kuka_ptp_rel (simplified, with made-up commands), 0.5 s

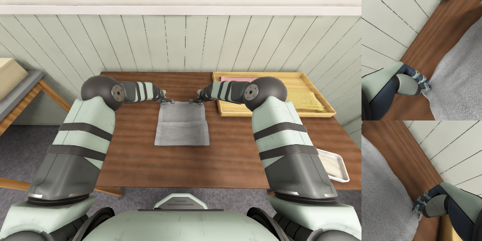R joints 106 1 22 65 17 0 -13, 680 -112 22, 5 0 -100, 100 7 5, 0, tips 12 31 105, 17 43 106, 2 44 106, -11 39 103. L joints 107 -3 17 66 14 0 -7, 678 103 23, 5 0 -100, -100 7 -5, 0, tips 14 -32 106, 18 -45 106, 4 -44 107, -10 -38 103. Torso joints 701. Base. Head 0 55. Camera 130 0 623, 57 0 -82, 0 -100 0

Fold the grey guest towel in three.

R: PTP_REL {A1 7.34, A2 1.78, A3 0.89, A4 10.74, A5 1.09, A6 4.75, A7 1.68}
R: GRIP(0.0)
L: PTP_REL {A1 7.66, A2 1.23, A3 1.00, A4 11.04, A5 0.89, A6 5.23, A7 1.51}
